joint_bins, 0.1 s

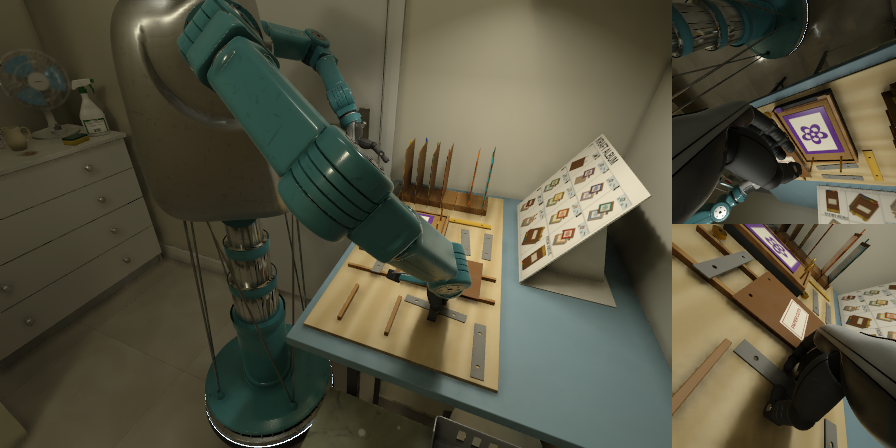R joints 47 64 -89 82 118 -19 -63, 401 -348 5, 0 0 -100, 67 74 0, 12, tips 17 28 106, 17 67 108, 6 43 74. L joints 84 43 -115 124 39 -34 -87, 404 55 184, 77 -52 -38, 57 28 77, 15, tips 16 -32 124, 21 -62 125, 4 -62 125. Torso joints 427. Base. Camera 82 -811 540, 18 83 -52, 98 -21 -1

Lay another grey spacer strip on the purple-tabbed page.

128 128 128 128 128 128 128 34 128 128 128 128 128 128 128 128 128 122 132 141 130 127 123 149 40 128 128 128 128 128 128 128 128 128 128 128 128 128
